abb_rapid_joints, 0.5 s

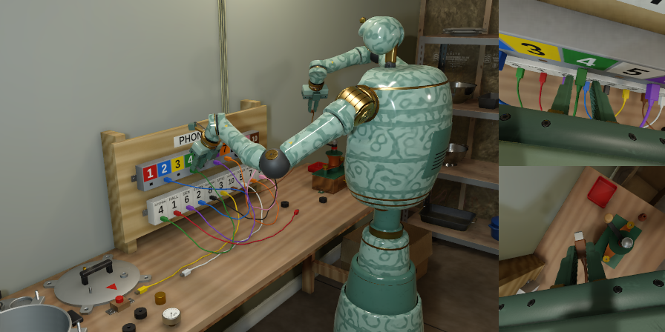R joints 121 38 -118 105 -126 98 -102, 507 -246 386, 31 -29 -91, -69 -72 0, 14. L joints 33 55 -17 94 78 -89 40, 550 451 282, 56 1 -83, 0 -100 -1, 26. Torso joints 448. Base. Camera -655 1543 818, 62 -72 -32, -76 -65 -2
T_ROB_R: MoveAbsJ [120.7,38.0,-118.1,105.1,-125.7,98.4,-101.9], vmax, fine, tool0;
T_ROB_R: g_MoveTo 14.3;
T_ROB_L: MoveAbsJ [33.1,54.7,-17.2,93.9,77.5,-88.9,39.8], vmax, fine, tool0;
T_ROB_L: g_MoveTo 26.4;
Set_torso [448.3];
Set_base [0.0,0.0,0.0];

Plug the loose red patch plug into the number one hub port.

T_ROB_R: MoveAbsJ [120.9,38.0,-118.1,105.1,-125.6,98.5,-102.1], vmax, fine, tool0;
T_ROB_R: g_MoveTo 0.2;
T_ROB_L: MoveAbsJ [22.1,62.6,-14.3,119.4,85.8,-92.2,48.2], vmax, fine, tool0;
Set_torso [447.2];
Set_base [0.1,0.0,0.0];
